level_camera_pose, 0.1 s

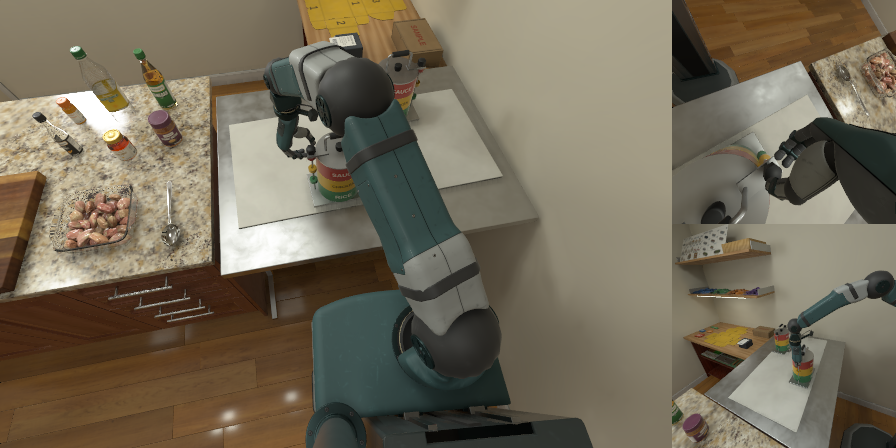R -83 691 613, 52 80 30, -70 60 -39, 26, tips 15 27 124, 24 67 125, 6 67 125. Base. Head -4 62. Camera 934, 0 88 47, 100 0 0
R479673403552580530430560461026t500500500i500500500m500500500 B500500500 E500500

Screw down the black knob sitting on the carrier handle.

R480673403533580551457560433026m500499500
